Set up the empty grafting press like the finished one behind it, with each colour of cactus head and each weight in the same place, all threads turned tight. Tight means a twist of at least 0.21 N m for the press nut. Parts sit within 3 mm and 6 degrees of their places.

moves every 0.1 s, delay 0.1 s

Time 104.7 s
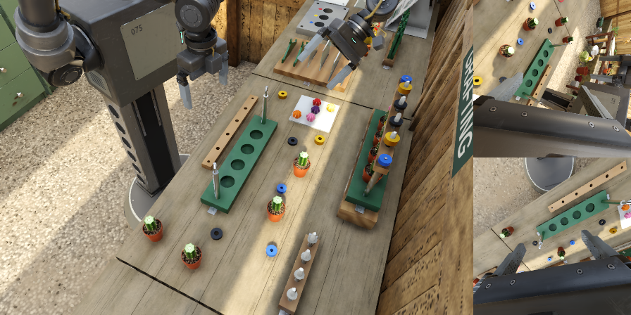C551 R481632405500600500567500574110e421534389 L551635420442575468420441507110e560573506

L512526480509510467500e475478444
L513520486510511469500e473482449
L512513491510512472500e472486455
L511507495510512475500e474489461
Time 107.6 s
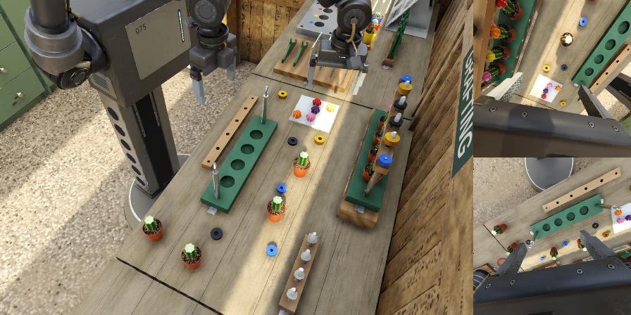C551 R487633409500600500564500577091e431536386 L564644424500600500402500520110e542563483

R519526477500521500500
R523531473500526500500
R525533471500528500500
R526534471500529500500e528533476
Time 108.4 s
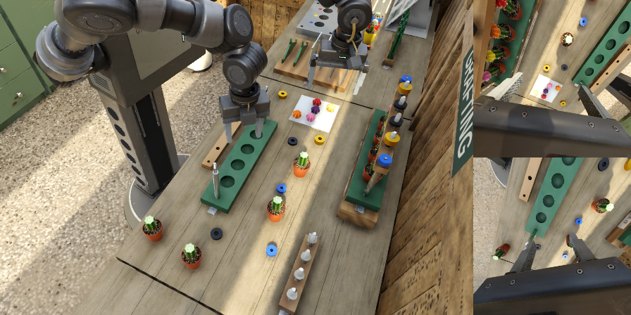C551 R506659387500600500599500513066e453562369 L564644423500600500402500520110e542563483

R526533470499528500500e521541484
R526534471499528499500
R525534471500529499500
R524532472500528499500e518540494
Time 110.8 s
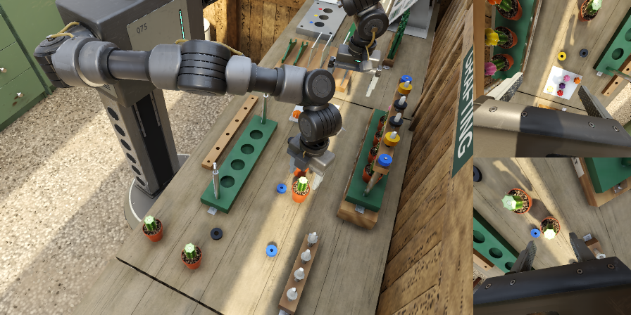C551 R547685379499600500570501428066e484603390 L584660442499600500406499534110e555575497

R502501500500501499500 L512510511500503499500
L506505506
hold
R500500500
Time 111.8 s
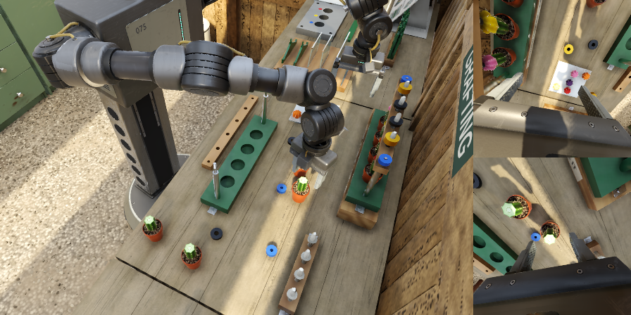C551 R547685379500600500569500428066e484603391 L587663446500600500407500536110e557577499

R497507501
R496519501
R496531501
R498538501
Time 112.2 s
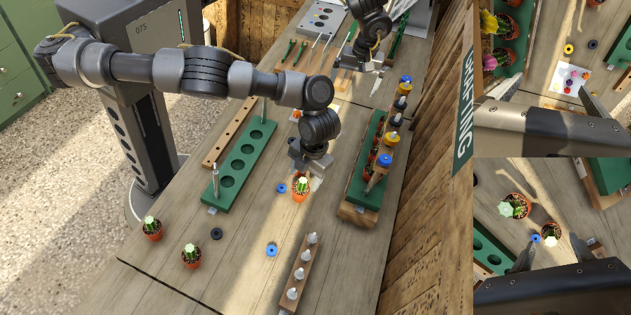C551 R546693380500600500569500428066e484607388 L587663446500600500407500536110e557577499

R499537500
R500526501
R500514501
hold
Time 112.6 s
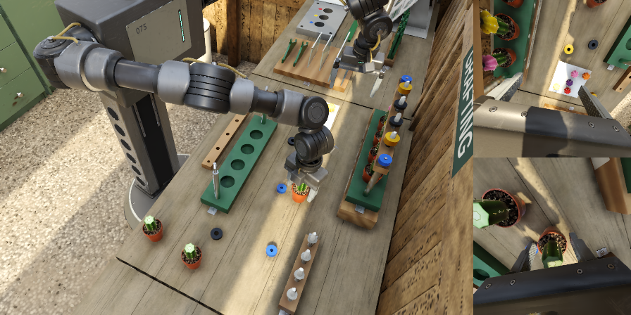C551 R546704380500600500569500428066e485615389 L587663446500600500407500536110e557577499

hold
hold
R500500500500500500482
hold
hold
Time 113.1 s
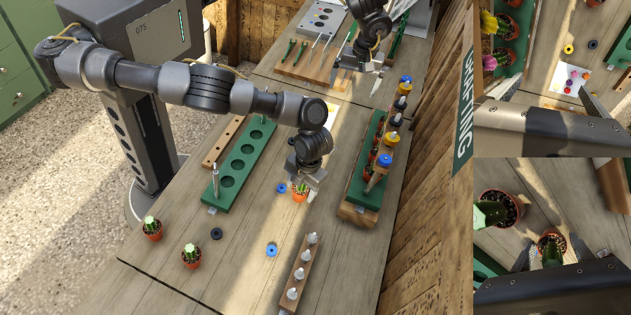C551 R546705380500600500569500428058e485615389 L587663446500600500407500536110e557577499

hold
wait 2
R500497500
R499493500
R496484504
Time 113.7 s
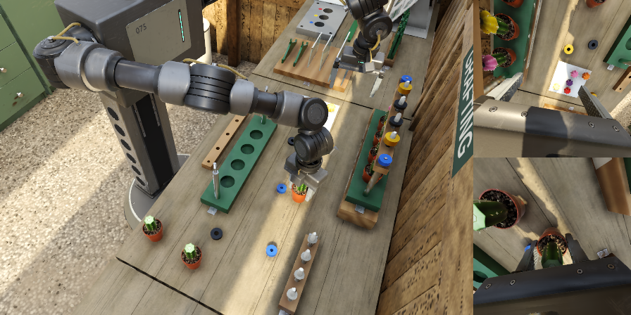C551 R546704380500600500569500428052e485614389 L587663446500600500407500536110e557577499

R491477509
R482477520500501500500
R472482531500502501500
R465487539500503501500
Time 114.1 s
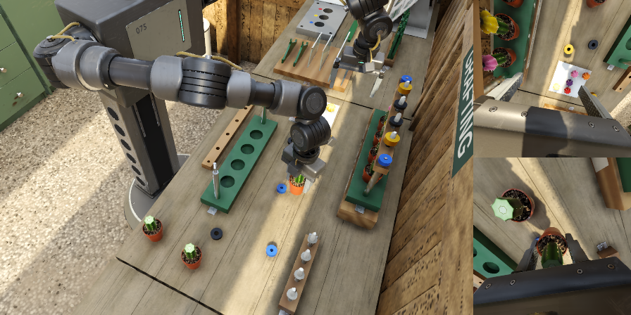C551 R541696386500600500568500427052e480603381 L587663446500600500407500536110e557577499

R463491543
R462494544501502500500
R461495544501503500500
R461496543500503501500
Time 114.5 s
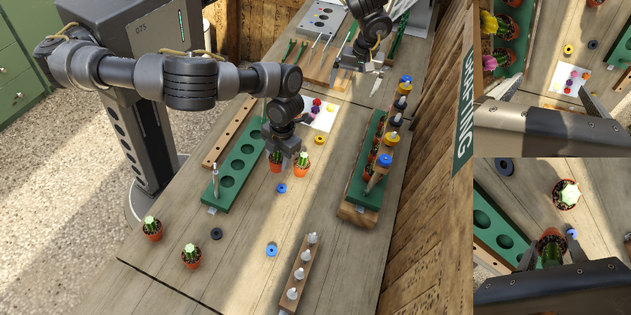C551 R525692403501600500566499425052e476599374 L587663446500600500407500536110e557577499

R463497541500503501500
R469500536
R475503529501502501500
R484505518
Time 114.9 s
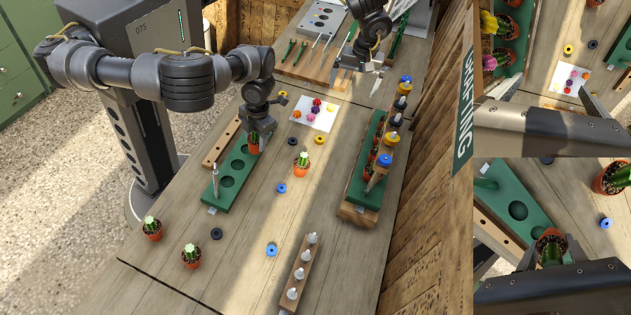C551 R511691419501600500563499423052e477599375 L587663446500600500407500536110e557577499

R492504509
R497502503
hold
hold
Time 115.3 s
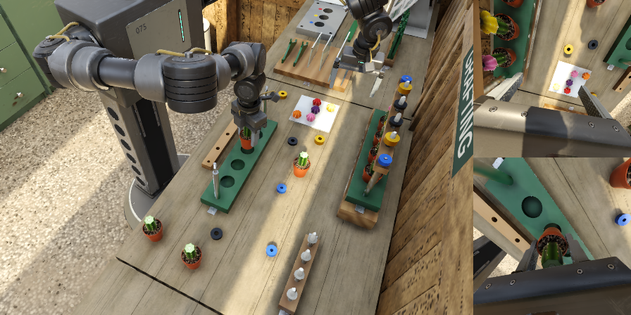C551 R508693423500600500563500422052e477600376 L587663446500600500407500536110e557577499

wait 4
R500502500
R501505499
R501510499
R500514500
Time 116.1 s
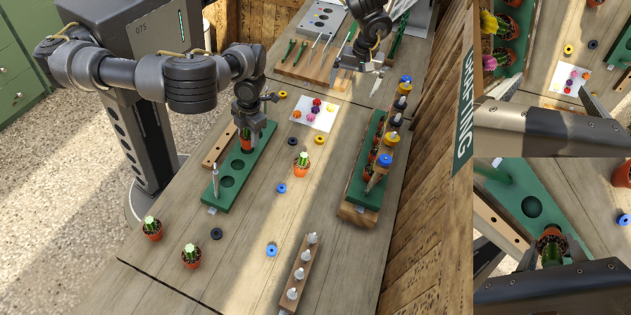C551 R508694422500600500563500422052e478602376 L587663446500600500407500536110e557577499

R499515500
R499514500
R500510500
R500506501
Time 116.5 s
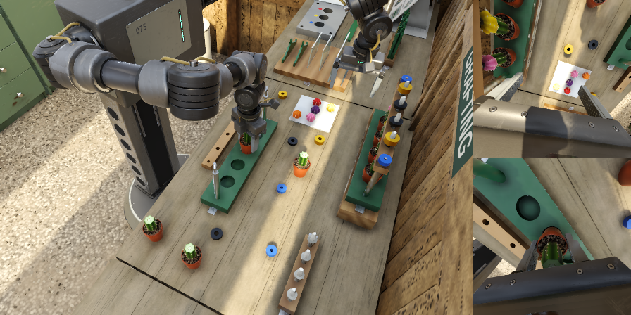C551 R508701422500600500563500422052e479606376 L587663446500600500407500536110e557577499

R500502500
hold
hold
R500501500500500500513 L500500500500500500460
L500500500500500500460
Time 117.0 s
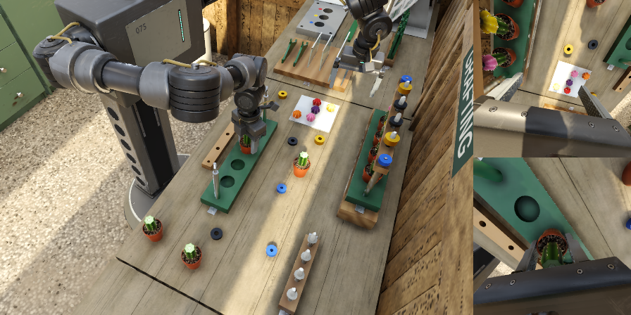C551 R508702422500600500563500422052e479606376 L587663446500600500407500536110e557577499

L500500500500500500460
L500500500500500500467
hold
hold
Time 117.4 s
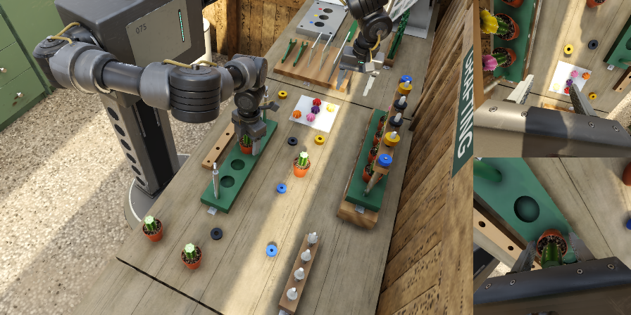C551 R508702422500600500563500422065e479607376 L587663446500600500407500536066e557577499

R499498500 L499500499
R500496500 L497500498
R500487500 L493503492
R499475500 L486507485
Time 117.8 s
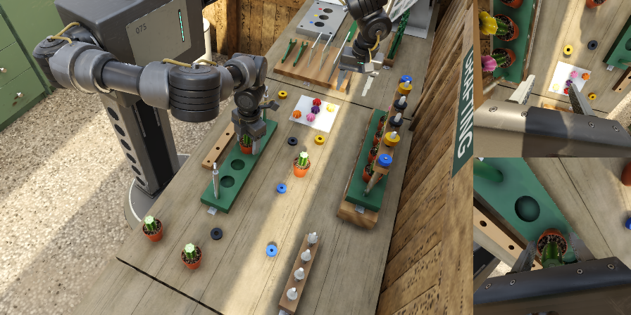C551 R508700422500600500563500422065e478605376 L586664444500600500407500536066e557577498

R493466496 L478511476
R485462490e486466490 L472514468
R474467482e478459483 L467517462
R462480475e473470474 L465517461
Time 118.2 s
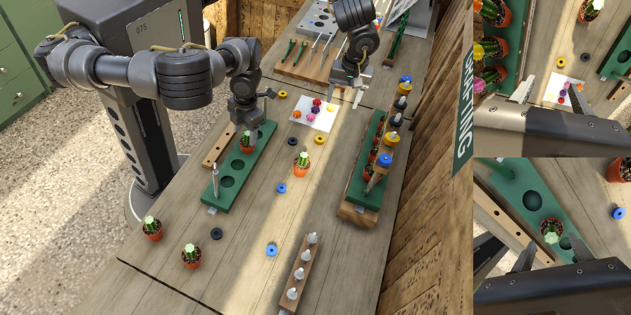C551 R503685419500600500563500422065e473591371 L575670432500600500407500536066e555581488

R453491470e469485464 L464518461
R451498468e468494463 L465518461
R452500465 L466519461
R454500463 L467521462
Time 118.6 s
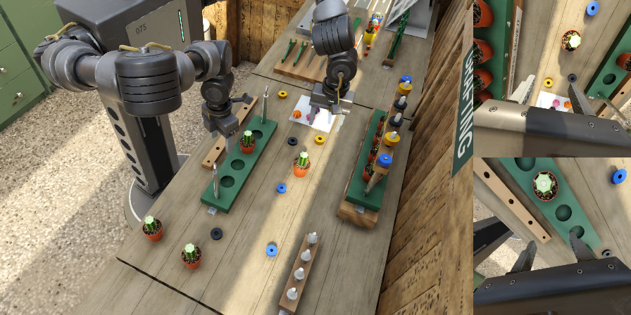C551 R483683405501600500563500422065e459587356 L561677415500600500407500536066e550586473

R457500461 L471520467
R459500459 L476516473
R461500457 L483511482
R462500456e443502469 L491506490
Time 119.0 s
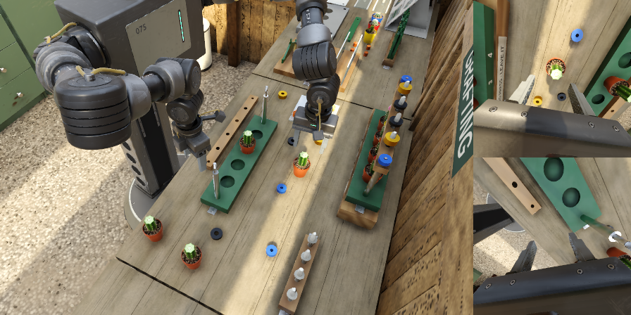C551 R466683388500600500563500422065e439588340 L551684404500600500407500536066e544592462

R465501454 L496503496
R469501452 L499501499500500500500
R471502450
R473503450
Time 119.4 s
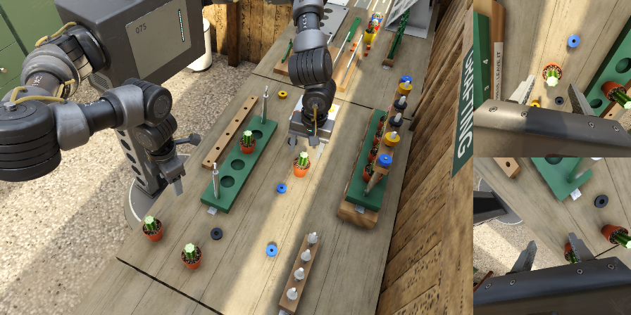C551 R452683368500600501563500422065e411592328 L549685402500600500407500536066e543593460

R476504454e447510492
R480504461
R486503472499500500500
R492502484
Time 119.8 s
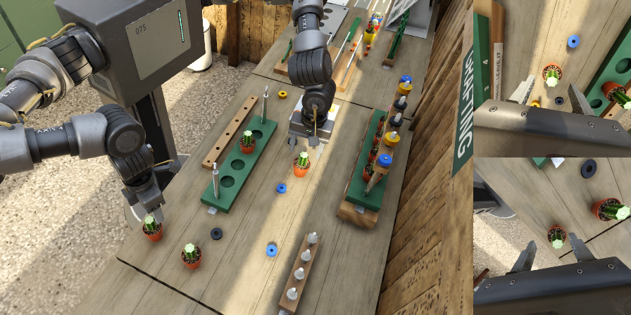C551 R444685351500600501563500422065e392596326 L549685402500600500407500536066e543593461

R497501493
L501500501
hold
hold
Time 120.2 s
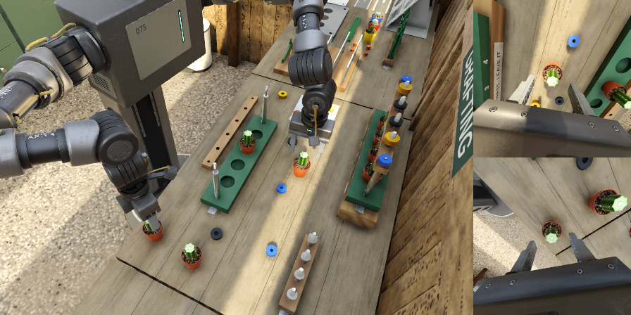C551 R443685349500600500563500422065e391597326 L550685403500600500407500536066e543593461

hold
hold
R500503501 L500503500
R500508501 L500508500
R500520500 L500520501
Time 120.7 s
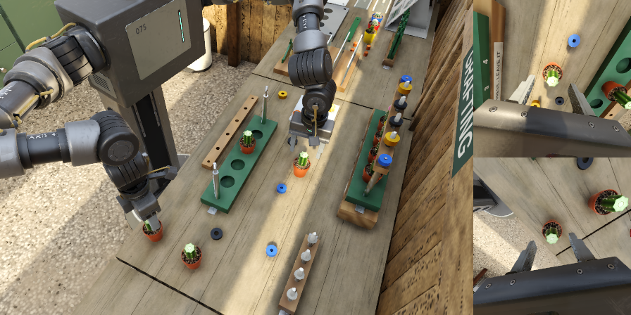C551 R443687349500600500563500422065e391598326 L550687403500600500407500536066e543594460

R500530499 L500531501
R500537500 L499538500
R500536500e509518497 L500537500
R499526501e506513498 L500526501
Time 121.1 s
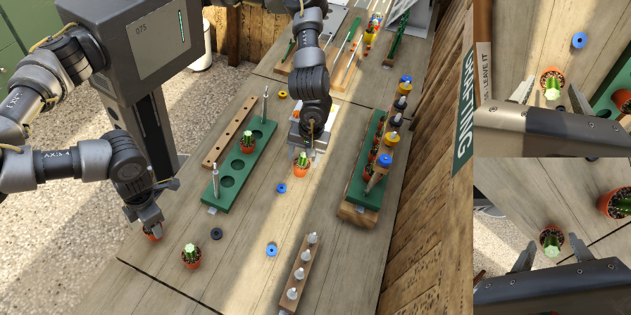C551 R443701349500600500563500422065e395606324 L550701403500600500407500536066e544604459

R500512501 L500513501
R500504501
hold
L500500500
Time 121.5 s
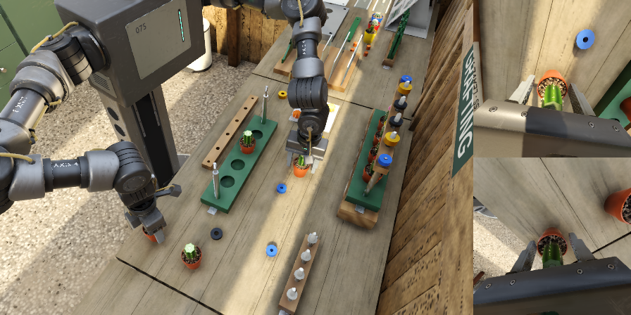C551 R443704349500600500563500422065e395608324 L549704403500600500407500536066e544606458

R500500500500500500483 L500500500500500500481
L500500500
hold
hold
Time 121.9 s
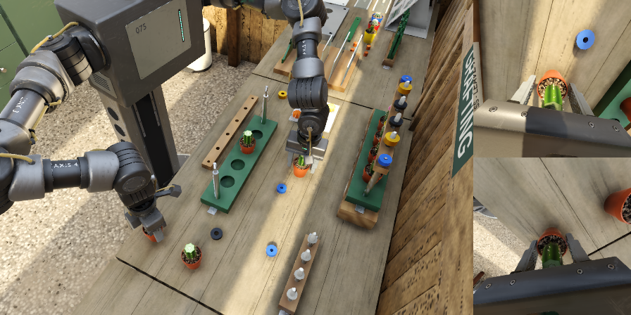C551 R443705349500600500563500422051e395608324 L550704403500600500407500536052e544606458

hold
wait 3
L500497501
L499494502
L494487507
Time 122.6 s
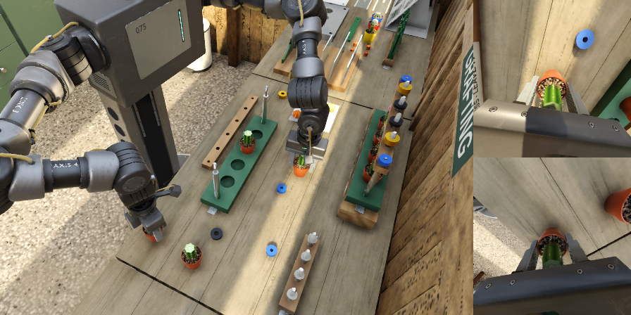C551 R443705349500600500563500422051e395608324 L549703403500600500407500536051e544605459

L486481515
L476480526
L468483534
L464485540
